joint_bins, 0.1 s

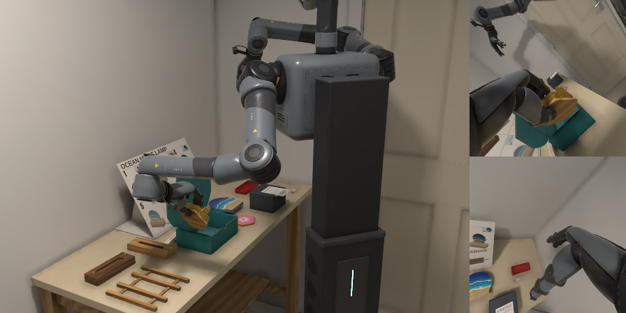R joints 100 34 -69 89 -112 88 -105, 532 100 492, 0 0 -100, 100 0 0, 96, tips 17 -13 122, 29 106 123, 6 107 125, -13 40 67. L joints -53 16 46 113 111 -96 -105, 124 418 170, 33 -32 -89, -48 76 -45, 23, tips 17 -28 123, 25 -68 124, 6 -67 124, -14 -43 56. Torso joints 849. Base. Camera -1236 675 762, 92 -27 -29, -29 -96 -2

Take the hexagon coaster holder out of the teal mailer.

128 128 128 128 128 128 128 255 128 128 128 128 128 128 128 128 128 128 128 128 131 134 130 106 140 118 118 22 128 128 128 128 128 128 128 128 128 128 128 128 128 128 128 128
